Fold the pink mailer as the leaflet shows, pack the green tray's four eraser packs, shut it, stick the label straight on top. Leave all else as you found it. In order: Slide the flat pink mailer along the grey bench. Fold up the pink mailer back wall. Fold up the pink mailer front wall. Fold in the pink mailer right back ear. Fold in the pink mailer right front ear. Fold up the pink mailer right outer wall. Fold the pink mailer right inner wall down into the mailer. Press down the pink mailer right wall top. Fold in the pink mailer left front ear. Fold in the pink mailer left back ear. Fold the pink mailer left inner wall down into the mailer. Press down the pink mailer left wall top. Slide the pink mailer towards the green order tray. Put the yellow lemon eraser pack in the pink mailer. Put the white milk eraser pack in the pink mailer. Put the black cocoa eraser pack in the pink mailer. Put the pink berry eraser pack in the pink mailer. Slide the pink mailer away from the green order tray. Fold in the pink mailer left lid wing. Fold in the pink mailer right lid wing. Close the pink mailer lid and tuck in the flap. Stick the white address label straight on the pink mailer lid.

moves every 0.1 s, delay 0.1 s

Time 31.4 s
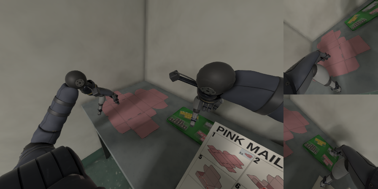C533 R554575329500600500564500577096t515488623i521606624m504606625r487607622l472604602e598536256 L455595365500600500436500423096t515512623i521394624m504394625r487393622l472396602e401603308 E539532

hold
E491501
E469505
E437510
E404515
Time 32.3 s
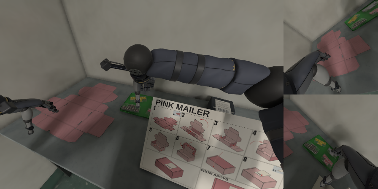C538 R489573343500600500511500599096t515488623i521606624m504606625r487607622l472604602e566534306 L387593318500600500490500401096t515512623i521394624m504394625r487393622l472396602e373601241 E506538

E385517
E417512
E452507
hold
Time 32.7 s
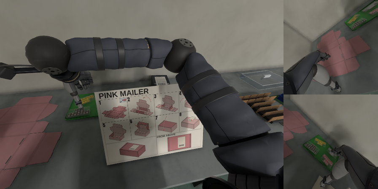C542 R438572326500600500464500593096t515488623i521606624m504606625r487607622l472604602e523533329 L358591257500600500536500407096t515512623i521394624m504394625r487393622l472396602e382599182 E479542

hold
hold
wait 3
R500499500 L500499500
R500494500e500494500 L500494500e500494500
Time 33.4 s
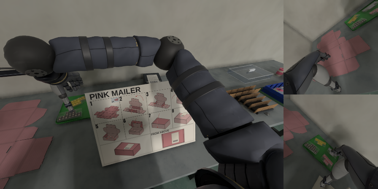C543 R433571323500600500459500591096t515488623i521606624m504606625r487607622l472604602e519533330 L357591251500600500541500409096t515512623i521394624m504394625r487393622l472396602e384599177 E476542

R500486500e500486500 L500486500e500486500
R501479500e500480500 L501479500e500480500
R501474500e500477499 L501474500e498476501
R501474500e500476499 L500473500e497475501
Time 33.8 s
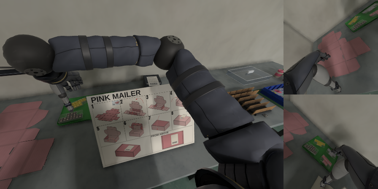C543 R433571323500600500459500591096t515488623i521606624m504606625r487607622l472604602e519532330 L357591251500600500541500409096t515512623i521394624m504394625r487393622l472396602e384599177 E476542

R500478500e500478500 L500478500e499478500
R500481500e500480500 L500481500e501481500
R500480500e500480500 L500480500e501481500
R500480500e500480500 L501479500e501480500
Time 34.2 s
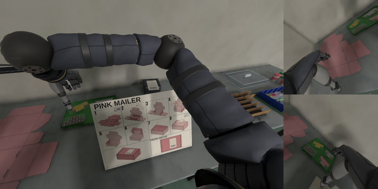C543 R433570324500600500459500591096t515488623i521606624m504606625r487607622l472604602e519532330 L357589251500600500541500409096t515512623i521394624m504394625r487393622l472396602e383598177 E476542

R500483500e500481501 L501483500e503482499
R500491500e500488501 L500491500e504489498
hold
R500500500
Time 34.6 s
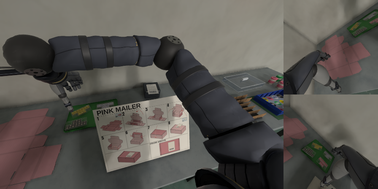C543 R433572324500600500459500591096t515488623i521606624m504606625r487607622l472604602e518533330 L357591251500600500541500409096t515512623i521394624m504394625r487393622l472396602e384599177 E476542

hold
hold
hold
hold
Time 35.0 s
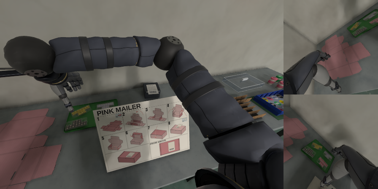C543 R433572323500600500459500591096t515488623i521606624m504606625r487607622l472604602e519533330 L357591251500600500541500409096t515512623i521394624m504394625r487393622l472396602e384599177 E476542

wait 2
B500500498
B500500492
B500500482
B500500472
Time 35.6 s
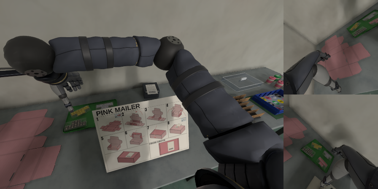C543 R433572323500600500459500591096t515488623i521606624m504606625r487607622l472604602e519533330 L357591251500600500541500409096t515512623i521394624m504394625r487393622l472396602e384599177 E476542

R502500501 B500500463
R502500501 L501499502 B500500456
B500500448
B500500441
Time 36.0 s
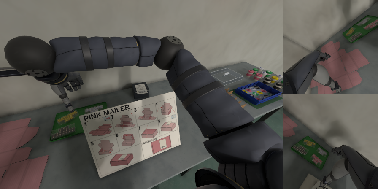C543 R433572324500600500460500591096t515488623i521606624m504606625r487607622l472604602e517533330 L357591251500600500541500409096t515512623i521394624m504394625r487393622l472396602e385599175 E476542

R501500501 L501500500 B500500435
B500500430
L501500501 B500500425
B500500421
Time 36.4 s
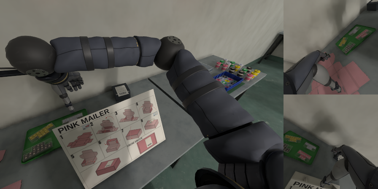C543 R433572324500600500459500591096t515488623i521606624m504606625r487607622l472604602e516533331 L357591251500600500541500409096t515512623i521394624m504394625r487393622l472396602e385599173 E476542

B500500419
B500500418
L501499500 B500500418
B500500418
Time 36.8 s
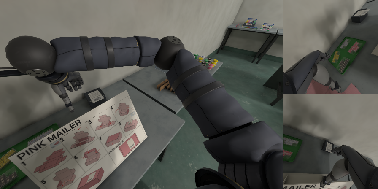C543 R433572324500600500459500591096t515488623i521606624m504606625r487607622l472604602e515533331 L357591251500600500541500409096t515512623i521394624m504394625r487393622l472396602e385599173 E476542

B500500420
B500500423
B500500427
B500500432
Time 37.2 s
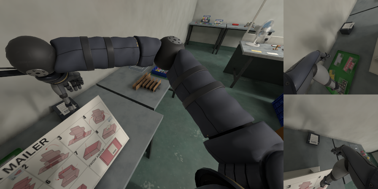C543 R433572324500600500459500591096t515488623i521606624m504606625r487607622l472604602e516533331 L357591251500600500541500409096t515512623i521394624m504394625r487393622l472396602e385599173 E476542

L500500499 B500500438
B500500444
B500500452
L500500499 B500500460
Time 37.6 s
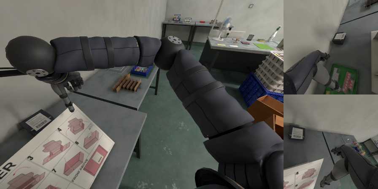C543 R433572324500600500459500591096t515488623i521606624m504606625r487607622l472604602e519533330 L357591251500600500541500409096t515512623i521394624m504394625r487393622l472396602e384599177 E476542

B500500469
R499499499 B500500477
L500500499 B500500487
R499500498 L499500498
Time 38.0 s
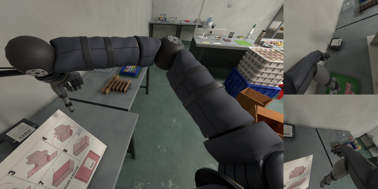C543 R433571324500600500459500591096t515488623i521606624m504606625r487607622l472604602e518533330 L357591251500600500541500409096t515512623i521394624m504394625r487393622l472396602e384599176 E476542

B495500500
B487500501
B479500500
B471500500
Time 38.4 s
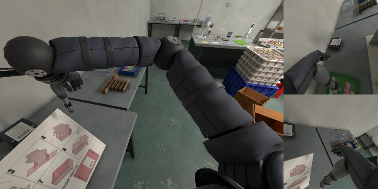C543 R433572323500600500459500591096t515488623i521606624m504606625r487607622l472604602e519533330 L357592251501600500541499409096t515512623i521394624m504394625r487393622l472396602e384599177 E476542

L502498498 B464500500
R501499499 B457500500
B451500500
B445500500
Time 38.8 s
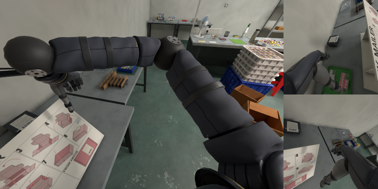C543 R433572323500600500459500591096t515488623i521606624m504606625r487607622l472604602e518533332 L357591251501600500541500409096t515512623i521394624m504394625r487393622l472396602e383599179 E476542

B440500500
B436500500
B433500500
B430500500
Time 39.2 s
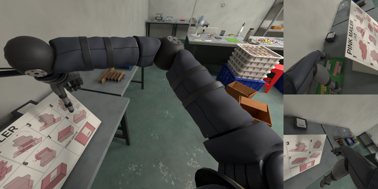C543 R433572323500600500459500591096t515488623i521606624m504606625r487607622l472604602e517533333 L357591251500600500541500409096t515512623i521394624m504394625r487393622l472396602e383599180 E476542

B428500499
B428500499
B428500500
B429500500
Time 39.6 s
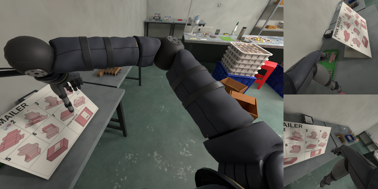C543 R433572323500600500459500591096t515488623i521606624m504606625r487607622l472604602e517533334 L357591251500600500541500409096t515512623i521394624m504394625r487393622l472396602e383599181 E476542

B432500500
B435500500
B438500500
B442500500
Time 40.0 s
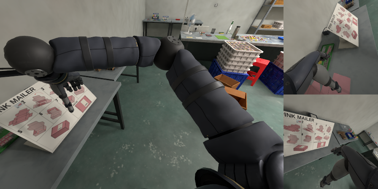C543 R433572323500600500459500591096t515488623i521606624m504606625r487607622l472604602e517533333 L357591251500600500541500409096t515512623i521394624m504394625r487393622l472396602e383599180 E476542

B448500500
B454500500
B461500499
B468500499
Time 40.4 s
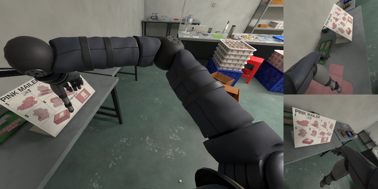C542 R433571324500600500459500591096t515488623i521606624m504606625r487607622l472604602e517533333 L357591251500600500541500409096t515512623i521394624m504394625r487393622l472396602e383599179 E476542

B475500500
B483500500
B491500500
hold
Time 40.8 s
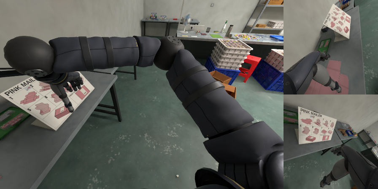C542 R433571324500600500459500591096t515488623i521606624m504606625r487607622l472604602e518533331 L357591251500600500541500409096t515512623i521394624m504394625r487393622l472396602e384600178 E476542

hold
hold
hold
hold
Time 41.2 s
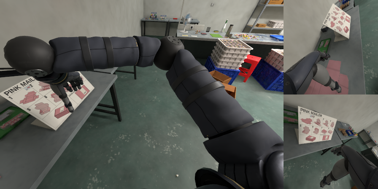C543 R433572323500600500459500591096t515488623i521606624m504606625r487607622l472604602e519533330 L357591251500600500541500409096t515512623i521394624m504394625r487393622l472396602e384599176 E476542

hold
hold
hold
R500500499499500501500
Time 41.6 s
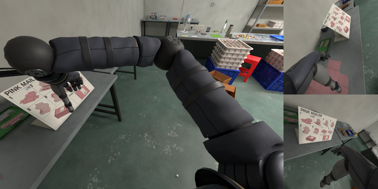C543 R433572323500600500459500591096t515488623i521606624m504606625r487607622l472604602e519533330 L357591251500600500541500409096t515512623i521394624m504394625r487393622l472396602e384599177 E476542

R499502496497500502500
R497504493494500503500e501502501
R496506490491500505500e503503502
R495507486487501507500e507505504
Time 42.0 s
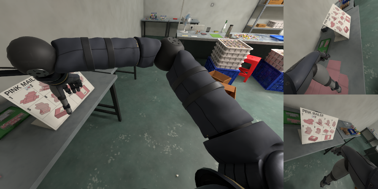C543 R432573321497600494459504591096t515488623i521606624m504606625r487607622l472604602e519534331 L357591251500600500541500409096t515512623i521394624m504394625r487393622l472396602e384599177 E476542

R494507482483501509500e507508505
R493506478480502511500e510509506
R492504474476504512500e510510506
R492501471472505513500e512512507
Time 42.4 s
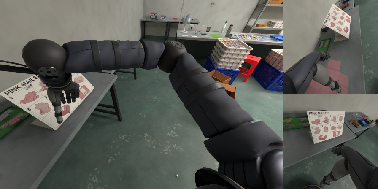C543 R428575312482593468460522589096t515488623i521606624m504606625r487607622l472604602e522536333 L357591251500600500541500409096t515512623i521394624m504394625r487393622l472396602e384599177 E476542

R492496468469506513500e513513507
R494491467465508513500e515515507
R495484468461510513500e517516507
R495476472457512513500e519517507
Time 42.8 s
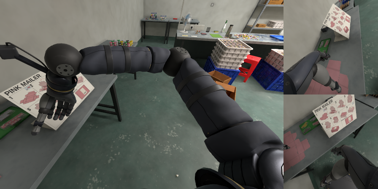C543 R424572296461563433461555574096t515488623i521606624m504606625r487607622l472604602e528542335 L357591251500600500541500409096t515512623i521394624m504394625r487393622l472396602e384599177 E476542

R497468476453514512500e521520507
R499462483450515510500e521522506
R501457493447515508500e523521505
R503454505444516507500e524521504
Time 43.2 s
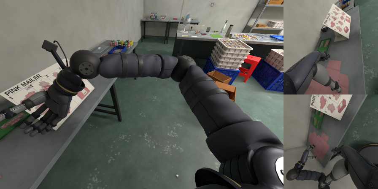C543 R422555287439500421461587530096t515488623i521606624m504606625r487607622l472604602e536550338 L357591251500600500541500409096t515512623i521394624m504394625r487393622l472396602e384599177 E476542

R505455518441517505500e525521503
R509458531439517504500e524521501
R512465543438516503500e526523500
R515473553437516502500
